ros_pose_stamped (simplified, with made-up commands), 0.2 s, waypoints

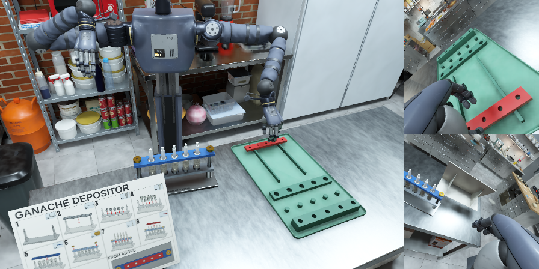R 378 -271 401, 0 0 -100, 100 0 0, 96, tips 15 -12 123, 21 106 124, 4 106 125, -13 107 122, -28 104 102. L 443 460 76, 0 0 -100, -96 -27 0, 42, tips 15 -18 124, 23 -75 125, 6 -75 125, -10 -40 66, -21 -39 60. Base. Camera 1513 35 914, -79 9 -60, 9 100 2
right_pose: {position: {x: 0.3783, y: -0.2708, z: 0.4014}, orientation: {x: -0.707, y: -0.707, z: 0.000, w: 0.000}}
right_gripper: {position: 0.0960}
right_thumb: {thumb_x: 0.0149, thumb_y: -0.0121, thumb_z: 0.1231}
right_index: {index_x: 0.0211, index_y: 0.1057, index_z: 0.1242}
right_middle: {middle_x: 0.0039, middle_y: 0.1063, middle_z: 0.1253}
right_ring: {ring_x: -0.0125, ring_y: 0.1067, ring_z: 0.1216}
right_little: {little_x: -0.0282, little_y: 0.1044, little_z: 0.1022}
left_pose: {position: {x: 0.4428, y: 0.4600, z: 0.0764}, orientation: {x: 0.796, y: -0.605, z: -0.001, w: 0.001}}
left_gripper: {position: 0.0419}
left_thumb: {thumb_x: 0.0146, thumb_y: -0.0184, thumb_z: 0.1242}
left_index: {index_x: 0.0234, index_y: -0.0753, index_z: 0.1252}
left_middle: {middle_x: 0.0059, middle_y: -0.0754, middle_z: 0.1253}
left_ring: {ring_x: -0.0098, ring_y: -0.0403, ring_z: 0.0659}
left_little: {little_x: -0.0214, little_y: -0.0387, little_z: 0.0598}
base: {forward: 0.0000, left: 0.0000, turn_left: 0.000}

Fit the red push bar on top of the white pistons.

right_pose: {position: {x: 0.3786, y: -0.2706, z: 0.4013}, orientation: {x: -0.707, y: -0.707, z: 0.000, w: 0.000}}
right_thumb: {thumb_x: 0.0149, thumb_y: -0.0120, thumb_z: 0.1231}
left_pose: {position: {x: 0.4433, y: 0.4601, z: 0.0625}, orientation: {x: 0.798, y: -0.603, z: -0.001, w: 0.001}}
left_gripper: {position: 0.0421}
left_thumb: {thumb_x: 0.0148, thumb_y: -0.0187, thumb_z: 0.1242}
left_index: {index_x: 0.0234, index_y: -0.0749, index_z: 0.1252}
left_middle: {middle_x: 0.0058, middle_y: -0.0750, middle_z: 0.1252}
left_ring: {ring_x: -0.0099, ring_y: -0.0403, ring_z: 0.0659}
left_little: {little_x: -0.0212, little_y: -0.0388, little_z: 0.0598}
